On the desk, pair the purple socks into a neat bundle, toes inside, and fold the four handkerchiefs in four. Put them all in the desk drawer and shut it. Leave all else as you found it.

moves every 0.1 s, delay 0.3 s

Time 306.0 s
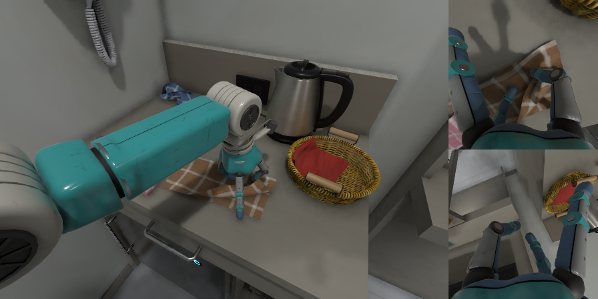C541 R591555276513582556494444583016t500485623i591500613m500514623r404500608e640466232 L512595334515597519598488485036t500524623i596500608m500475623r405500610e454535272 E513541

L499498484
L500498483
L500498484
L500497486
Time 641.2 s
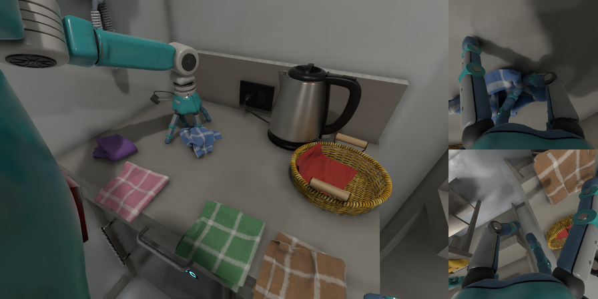C538 R562567268506594534518466592018t500485623i596500609m500516623r404500609e596458228 L476590396501600504428498569002t500508618i585500618m500493618r422500620e429514343 E549538

Lt500496499
L499503499
hold
Lm500507497
hold
L499503499
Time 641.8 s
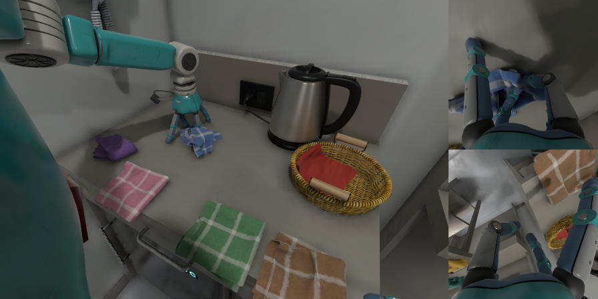C538 R562567268506594534518466592018t500485623i596500609m500516623r404500609e596458228 L476590396501600504428498569001t500508620i583500619m500493619r424500621e429513343 E549538

hold
Lt500496498
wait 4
L499502499t500493497m500511494
Lt500492496m500512493
Lm500513492
L499501499t500491495
hold
hold
hold
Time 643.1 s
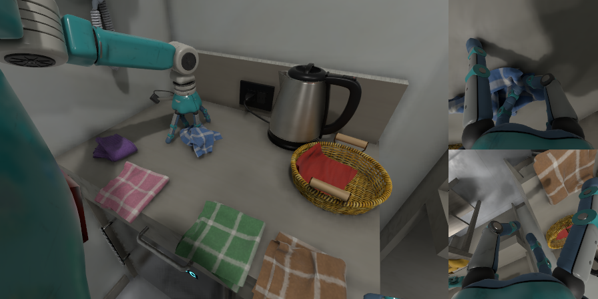C538 R562567268506594534518466592018t500485623i596500609m500516623r404500609e596458228 L476590396501600504428498569000t500507620i582500619m500494619r424500621e428513342 E549538

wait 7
L500495499
L500489499
L500483499m500513492
L500479497500499500500
L501476494501495499500
L502475491502491497500
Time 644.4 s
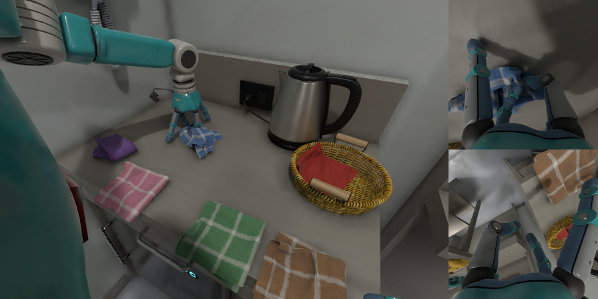C538 R562567268506594534518466592018t500485623i596500609m500516623r404500609e596458228 L476588395501600504428498569000t500507620i581500620m500494619r424500621e427512343 E549538

L503475488502490497500
L505475485502489497500
L506476484502488497500
L506478483502488496500
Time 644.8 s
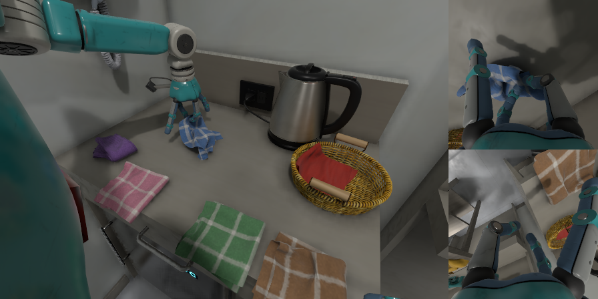C538 R562567268506594534518466592018t500485623i596500609m500516623r404500609e596458228 L476578393503600506423498564000t500507620i581500620m500494619r424500621e422509343 E549538

L506479482502489496500
L506479483503488495500
L506479484502487494500
L505480484502486493500
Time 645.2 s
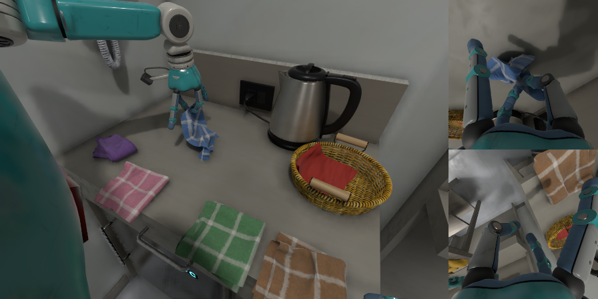C538 R562567268506594534518466592018t500485623i596500609m500516623r404500609e596458228 L479569387505599509414500551000t500507620i581500620m500494619r424500621e415506342 E549538

L505481485502486492500
L506482484502486492500
L507482484502486492500
L507483484502486492500
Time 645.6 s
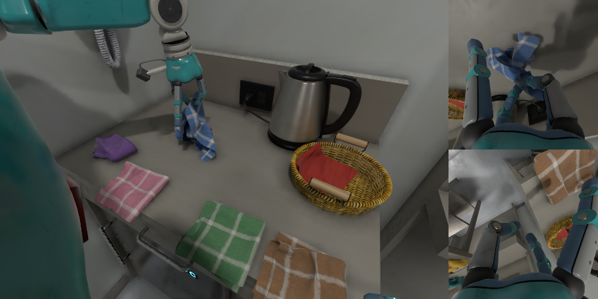C538 R562567268506594534518466592018t500485623i596500609m500516623r404500609e596458228 L481560380511598515406506534000t500507620i581500620m500494619r424500621e409504339 E549538

L506485485502487492500
L505486486502489493500
L504489489502491495500
L504492492501493496500
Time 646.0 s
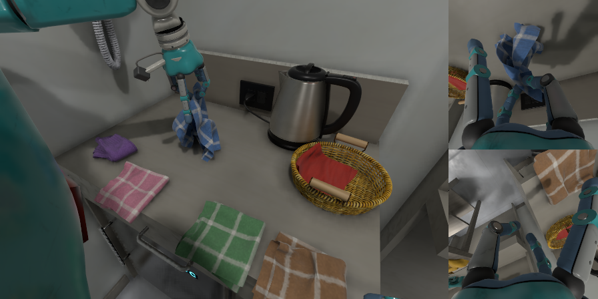C538 R562567268506594534518466592018t500485623i596500609m500516623r404500609e596458228 L485552372520595522402518511000t500507620i581500620m500494619r424500621e405505337 E549538

L502496495
hold
hold
hold
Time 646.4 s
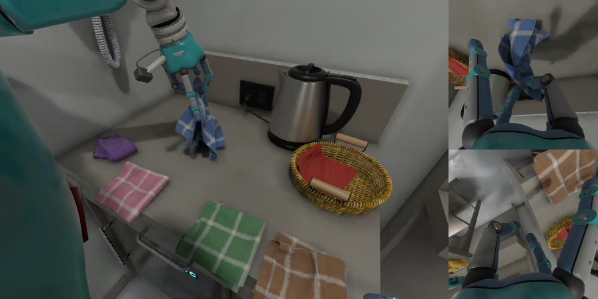C538 R562567268506594534518466592018t500485623i596500609m500516623r404500609e596458228 L487547368525593528404526497000t500507620i581500620m500494619r424500621e404507335 E549538

hold
hold
hold
hold
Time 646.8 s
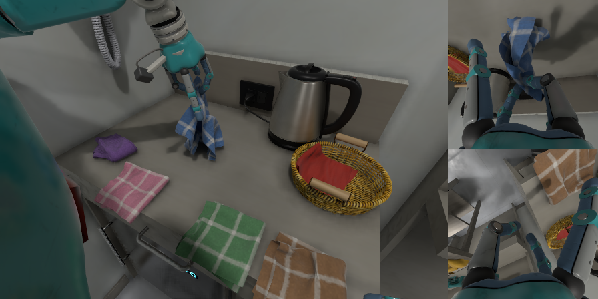C538 R562567268506594534518466592018t500485623i596500609m500516623r404500609e596458228 L487547367525593528404527497000t500507620i581500620m500494619r424500621e404507334 E549538

hold
hold
hold
hold
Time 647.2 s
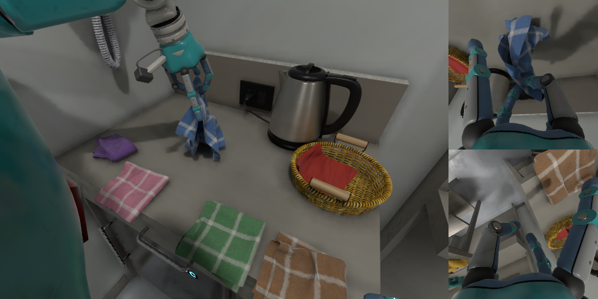C538 R562567268506594534518466592018t500485623i596500609m500516623r404500609e596458228 L487547367525593528404527497000t500507620i581500620m500494619r424500621e404507334 E549538

hold
hold
hold
L500498500
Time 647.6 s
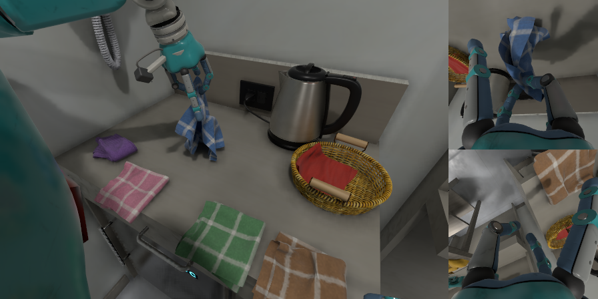C538 R562567268506594534518466592018t500485623i596500609m500516623r404500609e596458228 L487547367525593528404527497000t500507620i581500620m500494619r424500621e404507334 E549538

R500499499 L501498500 B500500501
L501499499 B500500503
R500499498 L502499499 B500500505
R500499498500501500500 B500500508
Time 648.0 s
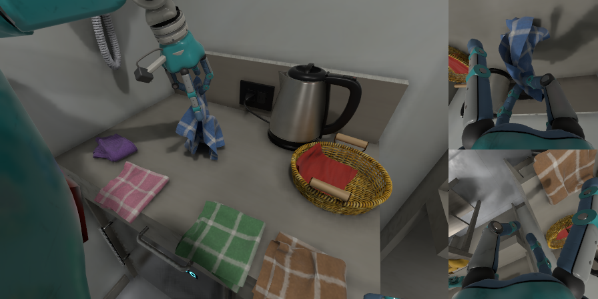C538 R562567268506594534518466592018t500485623i596500609m500516623r404500609e596458228 L487547368525593528404527497000t500507620i581500620m500494619r424500621e404507334 E549538

R500498498 L502499499 B500500509
R500498497 L503498499500501500500 B500501511
R501498497500501500500 L505498500500502500500 B500501512
R502499496500502500500 L507499500500502500500 B500501513
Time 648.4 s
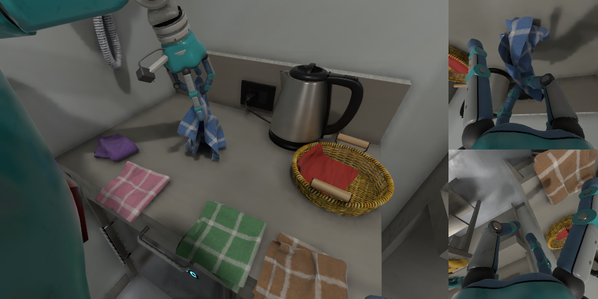C538 R562567268506594533518466592018t500485623i596500609m500516623r404500609e596458227 L488547367525593528404527496000t500507620i581500620m500494619r424500621e404507334 E549538

R502499494500502500500 L509499500500502500500 B500502514
R502499493500502500500 L510499500500502500500 B500502516
R503499494500503500500 L512499500500502500500 B500503516
R503499493500503500500 L513499499500503500500 B500504517
